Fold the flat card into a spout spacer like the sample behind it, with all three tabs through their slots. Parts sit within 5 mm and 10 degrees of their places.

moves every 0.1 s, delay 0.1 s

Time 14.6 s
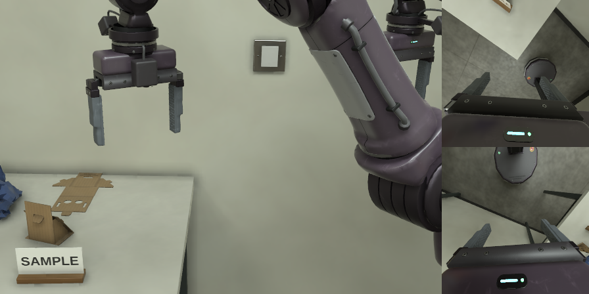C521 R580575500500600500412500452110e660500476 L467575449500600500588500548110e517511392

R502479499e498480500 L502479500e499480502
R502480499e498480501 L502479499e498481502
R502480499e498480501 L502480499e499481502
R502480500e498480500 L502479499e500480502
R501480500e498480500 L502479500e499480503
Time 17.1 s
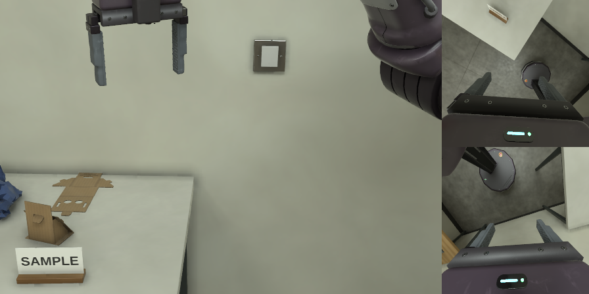C521 R580543501500600500407500537084e659470490 L470554443500599514590494543104e515483373

R502500500500554500468e495504507 L516536492508504500500e496532466
R502500501500553500500e497501502 L515536495508505501500e498530472
R502499501500553500500e498499499 L513536497507505502500e499529476
R502499499500554500500e497500500 L511536499507505503500e499526481
R502499499500554500500e497501501 L506537504507506505500
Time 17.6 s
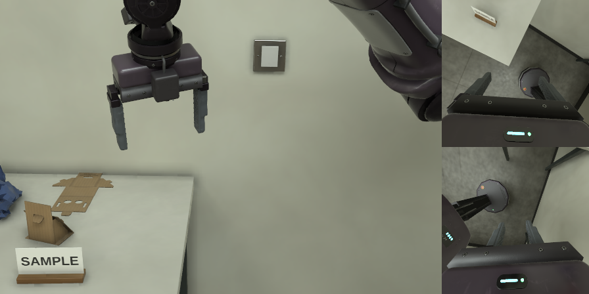C521 R580543501500600500484500599045e658472493 L477575440500596529594489533104e514500354

R501500499500554500500e498499498 L502538509507506507500
R501500500500554500500e498499499 L498536514505507507500
R502500500501554500500e498500500 L496534519501508505500
R502500500500554500500e499499499 L498535520495508502500
R501499500500554500500e499500500 L502536519492508500500
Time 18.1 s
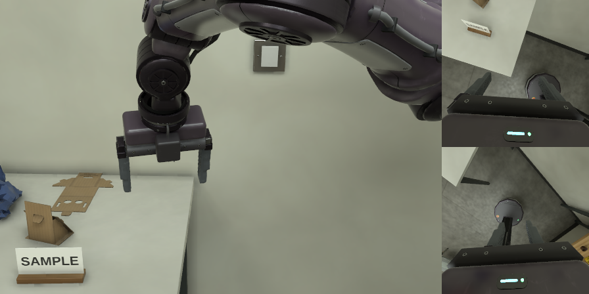C521 R580543500500600500578500563045e658472493 L476596447496593537598496519104e509509353

R502499500500554500500e499499499 L503535518490507499500
R502499499500552500500e498500500 L504531515489506498500
R503499499500539500500e498500499 L504521510492504499500
R503499499500526500500e499499497 L503512505495502500500
R503499498500520500500 L502508503496501500500
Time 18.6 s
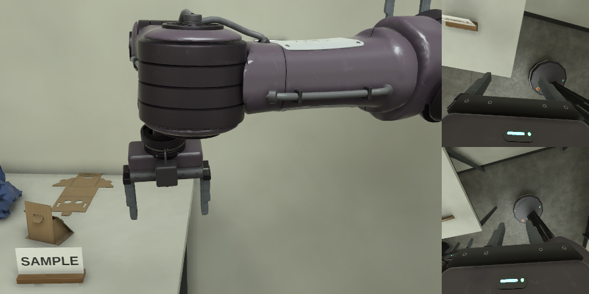C521 R580543501500600499598500480045e658472493 L477612456502598521600496508104e491533369

R503499498501519500500 L502508504496501500500
R502500500500519500500 L502508505496501500500e494518516
R501500500500525500500e497500499 L501509506496502499500e494504516
R501500500500539500500e498499498 L500509507496502500500e493501518
R502500499500550500500e498499498 L501509506495502500500e493501520
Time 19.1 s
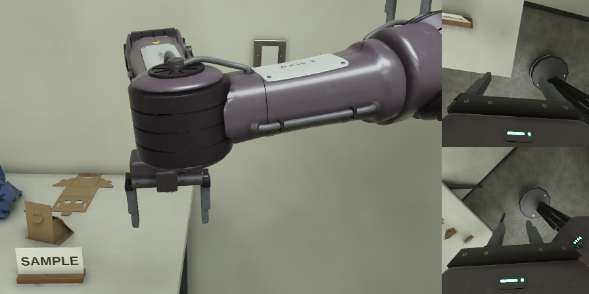C521 R580543501500600500579500438045e658472494 L477618459503599513600496506104e488544377

R502499499500554500500 L500509506495502500500e493498521
R503501496500545501500 L499509507495502500500e493496523
R503505491499525502500 L498512509494503501500e493497528
R503511484498513503500 L497515512492504501500e493496536
R504519475496512504500 L494517515490504501500e493495549
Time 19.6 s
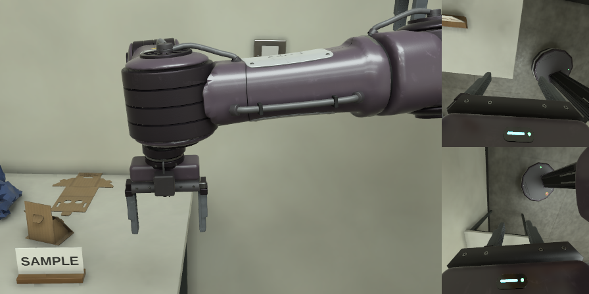C521 R580545498498600499516499401045e659474497 L476624464503600502600497501104e485543389

R504526469495513505500 L491516518488505501500e497493557
R503532468493514506500 L489514518488505502500e501493559
R502535469491515506500 L489510516490505502500e506493551
R501537471490514506500 L491506511492504502500e507495542
R499538474489514507500 L494502507495502502500e507497529
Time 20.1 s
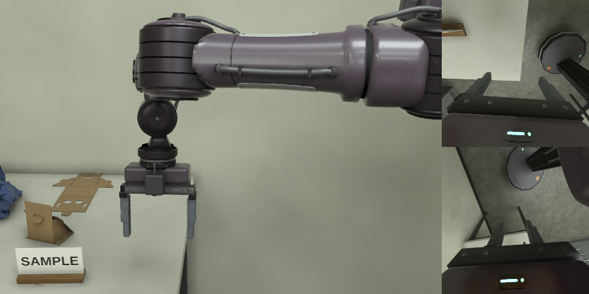C521 R580561482487599489490488401045e663485510 L470632473500598481600499492104e485539417

R498538478488513507500 L497500503498501501500e504498517
R498536481488513507500 L499499500e502498509
R498535484488513507500 L501499500
R498533487488513508500
R498531490489513508500
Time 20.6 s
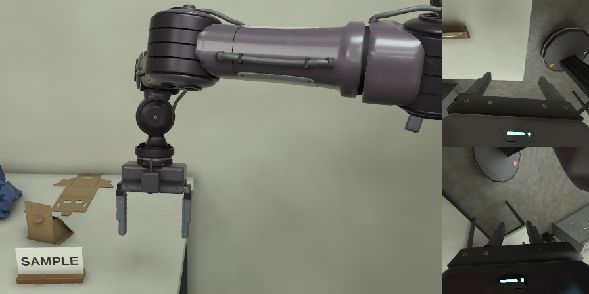C521 R578582471469591474470464412045e665503523 L468633475498598478600500491104e486537424

R499529492489513507500
R499527493490514507500
R500523494491513507500
R501516496494509505500
R500511498496507504500
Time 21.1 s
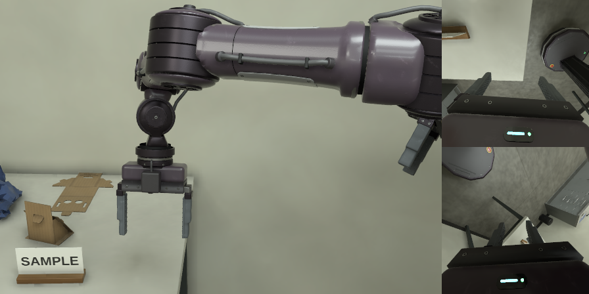C521 R576597467450580467456444430045e672522528 L468633475498598478600500491104e486538424

R499509497496506504500e511534501
R500510497495506504500
R501510499496506503500e520563494
R501508499497506503500e520573488
R502510499496507503500e521569480
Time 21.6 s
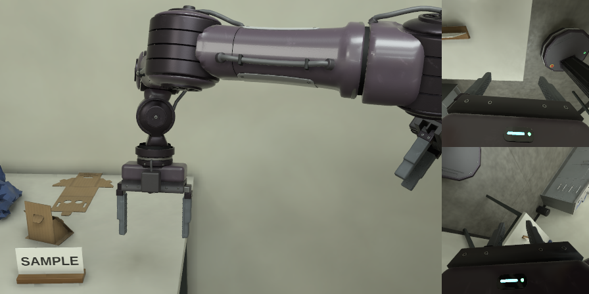C521 R575602466441574468453436439045e679541528 L468633475498598478600500491104e486538424

R502511498496507503500e521557476
R500512497495508504500e522547472
R500514497494511504500e525538469
R500515497494513505500e528524470
R500517496493514506500e528513473
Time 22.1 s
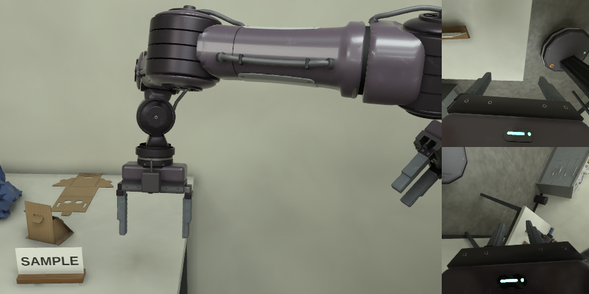C521 R575609466431567473448428455045e691571514 L468633475498598478600500491104e486538424

R500519497493515505500
R499520497493516505500
R498520497493517505500
R498522496494518503500
R496524494494518501500
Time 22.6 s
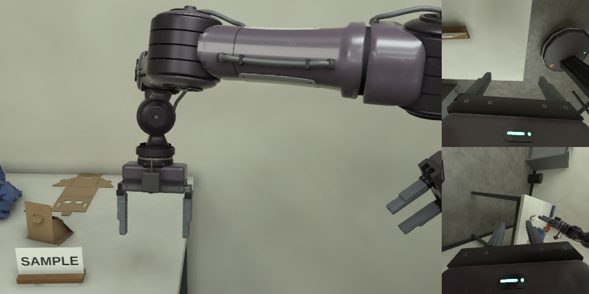C521 R574620465419557488445418481045e704578499 L468633475498598478600500491104e486538424

R494526492494518500500
R492529491496518498500
R490532489497518495500
R490532488497516494500e474534466
R490529488498514494500e472528469
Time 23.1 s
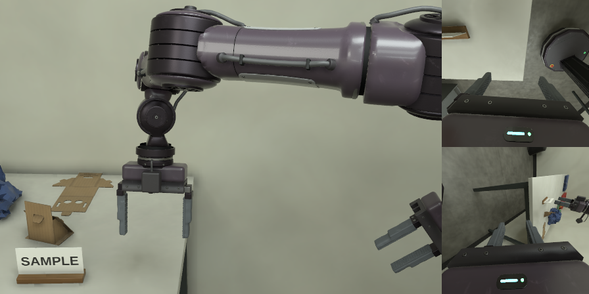C521 R569637460422561510439421508045e699594482 L468633475498598478600500491104e487538425

R492522491499511494500
R496512495500507496500
R499505497
R501501499
hold
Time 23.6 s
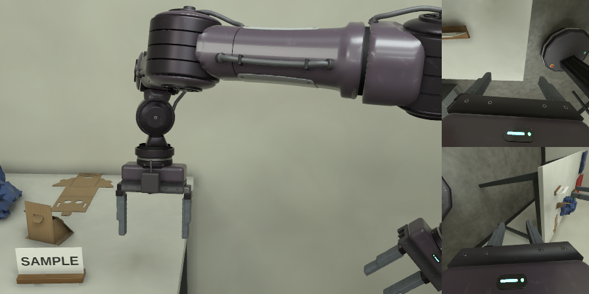C521 R566646457428567520435426518045e689604470 L468633475498598478600500491104e487538425

R501499500
hold
hold
hold
R502499499 L502498499
L503498499
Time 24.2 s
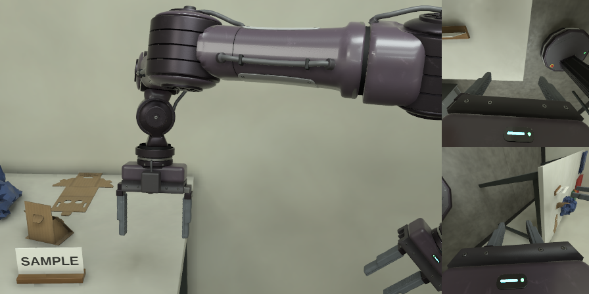C521 R566646457428567519435426517045e689604470 L468633475498598478600500491104e487538425

hold
hold
hold
B501500500
B504500500
B509500500
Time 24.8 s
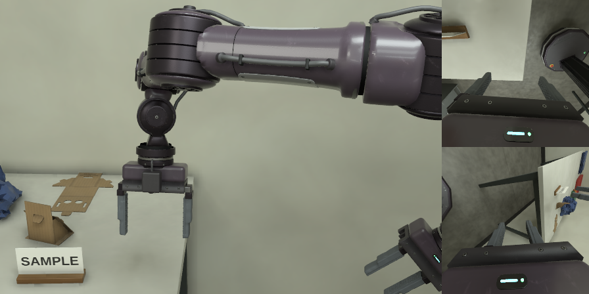C521 R566646457428567520436426517045e689604470 L468633475498598478600500491104e486538425

B515499501
B520499501
B525499501
L501499500 B529499501
B533499502
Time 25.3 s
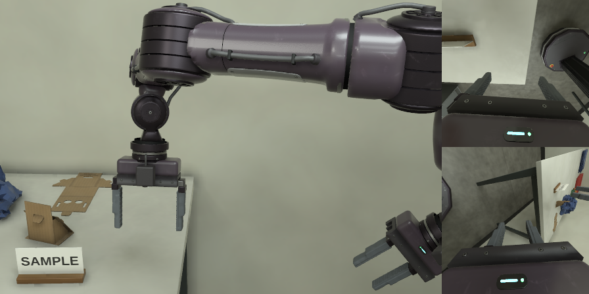C521 R562646465428567519436426517045e685604479 L464633483498598478600500491104e483538433

B537499502
B540499502
B544499502
B547499502
B549498502
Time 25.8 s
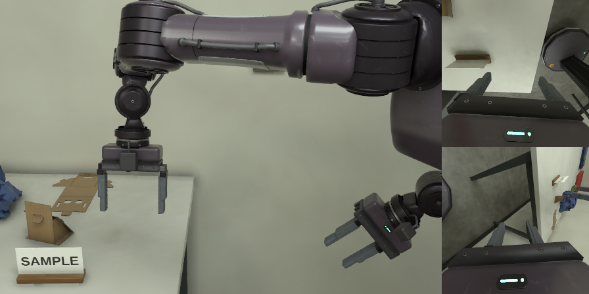C521 R552646483428567519435426517045e674604498 L454633500498598478600500492104e473538450

B550498502
B552498502
B554499502
B554499503
B554499503
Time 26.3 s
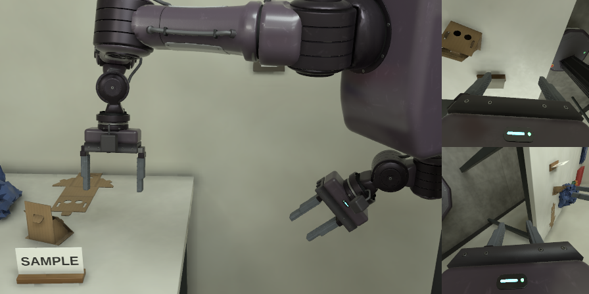C521 R538646509428567518435426516045e661604524 L440632525499598478600500493104e459538475

B554498503
B553498502
B551498502
B549499502
B547499502
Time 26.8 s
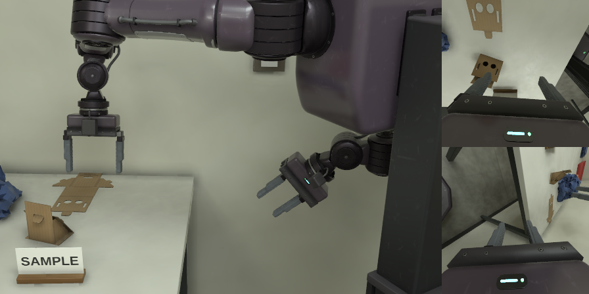C521 R524646535428567517435426516045e646604551 L426633550499598478600500494104e445538500

B545499502
B541498502
B537498502
B534499502
B530500501
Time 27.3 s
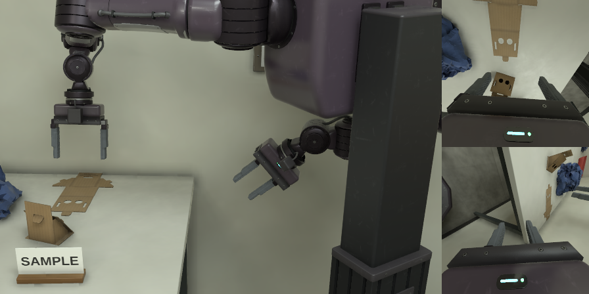C521 R511646556428567517435426515045e634604573 L413633570499597478600500495104e433538520

B525499501
B520499501
B516500501
B511500500
B505500500
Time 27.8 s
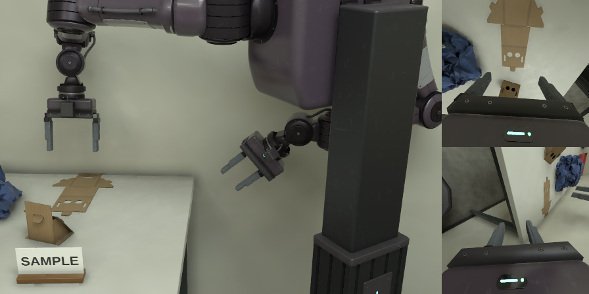C521 R505646567427567516435426515045e627604585 L407633581499598478600500495104e427538531

hold
hold
hold
hold
hold
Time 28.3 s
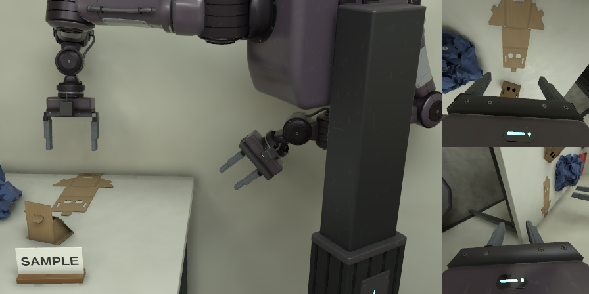C521 R505646567427567517435426515045e627604586 L406632581499598478600500495104e426538532

hold
hold
hold
hold
hold
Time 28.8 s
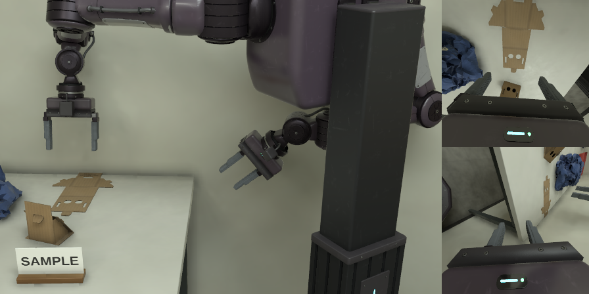C521 R504646568427567517435426515045e627604586 L406633582499598478600500495104e426538532

R501502499 L501509499e501501506
R501505499 L501521499e502503510
R501507498 L500533498499499500500e505507517
R501509498 L499542497e506516519
R501510497 L499545497
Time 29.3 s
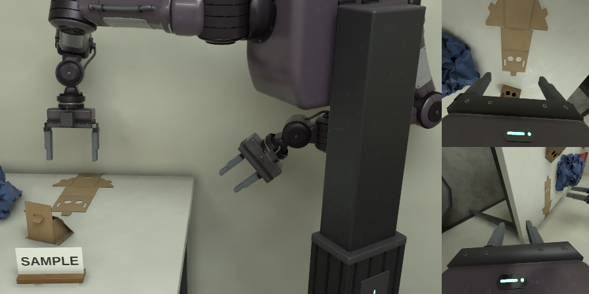C521 R504648567427567517435426515045e626604586 L406642581500597477600499496104e427539536

R501510497 L500543497499500501500
R502507497 L500533498
R502504499 L501523499
L502515500
L502510500
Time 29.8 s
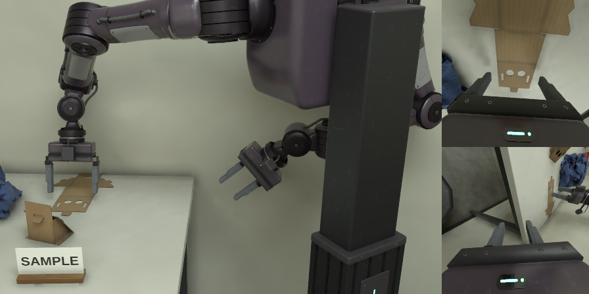C521 R504653566427567517435426515045e626604585 L405663580499597476600500496104e431551543

L501507499
L501506499
L502503500
L501501500
hold
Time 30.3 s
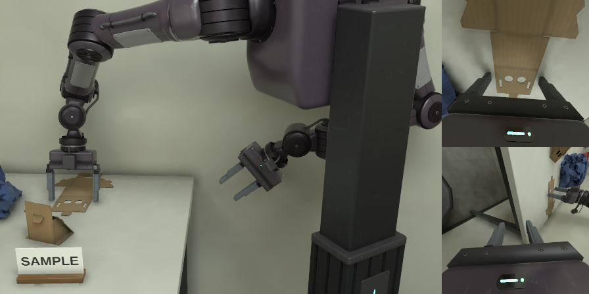C521 R504653566427567517435426515045e626604585 L405667580499597476600500496104e433554545

hold
hold
L501500500500500500484
hold
hold
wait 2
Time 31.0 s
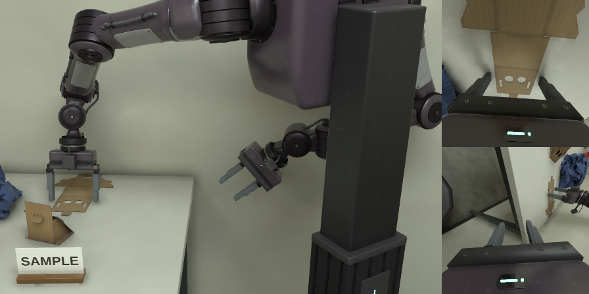C521 R504653566427567517435426515045e626604585 L405667580499597476600500496103e433554545

hold
L505499498500498500497
L511495495500496500500
L520494491500491500500
L530495488500486500500
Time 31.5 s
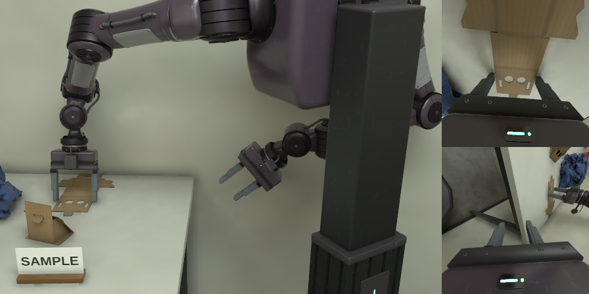C521 R504653567427567517435426515045e626604585 L407667580500597476600500499089e432554543

L537498485500483500500
L538499485500482500500
L537499487500482500500
L537499488500482500500
L537499488500482500500
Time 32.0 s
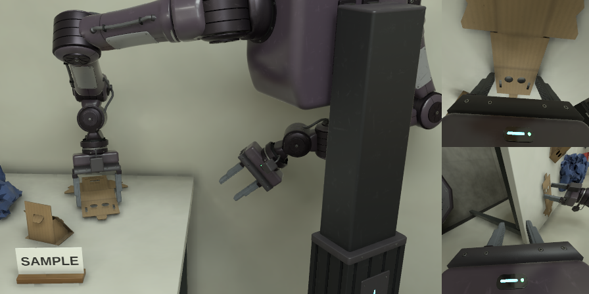C521 R504653566427567517435426515045e626604585 L425666572507597477595500530089e427553530

L537499488500482499500
L536499489500483499500e499502485
L536499489500483500500e499500486
L536499489500482500500e499501486
L536500490500482500500
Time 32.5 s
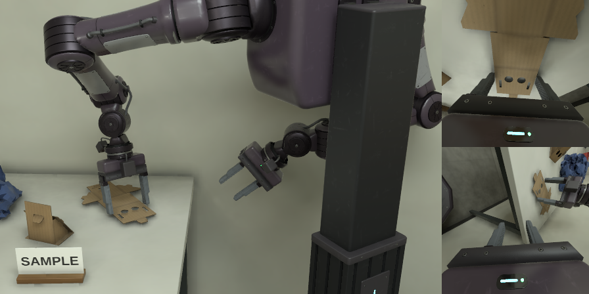C521 R504653566427567517435426515045e626604585 L444666565514597481580500560089e426554520

L535500491500482500500
L534499491500482500500
L533499492501482499500
L533499492500482499500
L530499492500484500500
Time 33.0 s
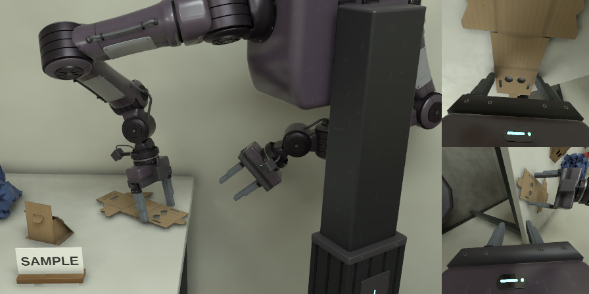C521 R504653566427567517435426515045e626604585 L463666560520597487554500584089e426556513

L525500494500487500500
L520500496500490500500e505513489
L514499498500494500500e508520483
L510499497500495500500e511523481
L508500498500496500500e512523481
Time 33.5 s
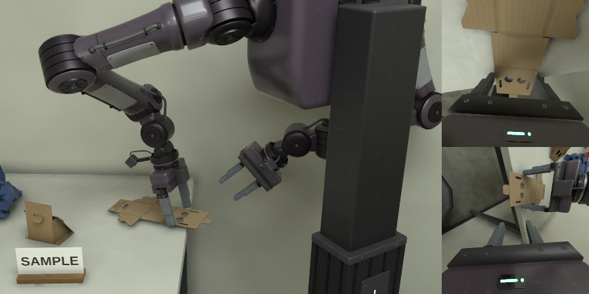C521 R504653566427567517435426515045e626604585 L475666557523597492534500594089e428562506

L508500498501496500500e513521482
L508500498501495500500e515521482
L508501498500495500500e516522485
L508502498500496500500e515519489
L506502499500497500500e511513492
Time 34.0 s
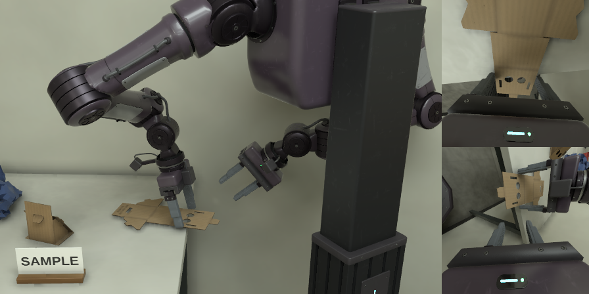C521 R504653566427567517435426515045e626604585 L479666555524597494525500597089e436574496

L504502499
L502502500500499501500
hold
hold
hold
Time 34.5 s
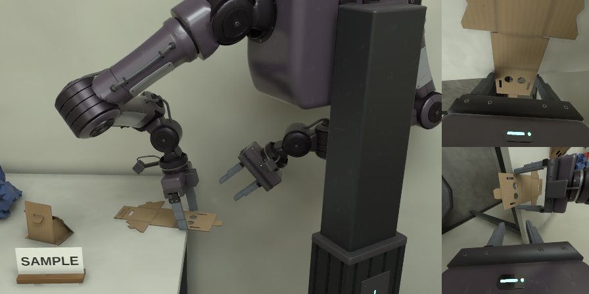C521 R504653566427567517435426515045e626604585 L481667555523597495522500598089e439578494

L501500500500500500505
hold
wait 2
R500500498 L500498500500500501500e502503498
R498500497 L497495501501500503500e507507495
R496501494 L493494501501500503500e507506494
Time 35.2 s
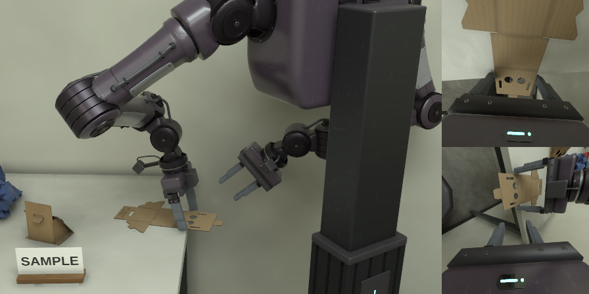C521 R504653566427567517435426515045e626604585 L480667555523597495522500598094e439578493

R493503491 L490495501501500502500
R489504489 L485497503500500499500
R486504488 L479498505499500495500
R485505487 L473499505498500490500e490491510
R485506487 L469499505497501486500e486488516
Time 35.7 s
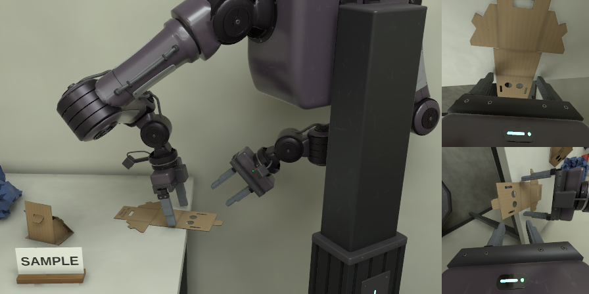C521 R498655561427567517435426515045e620607581 L473665557524597495522500598094e439578492

R486506487 L467498506496500484500e487490523
R487506487 L466498507496500483500e490494530
R489506489 L469498507497500484500e491495535
R492505492 L474498506497500486500e489489539
R495505494 L477498505497500487500e489483546
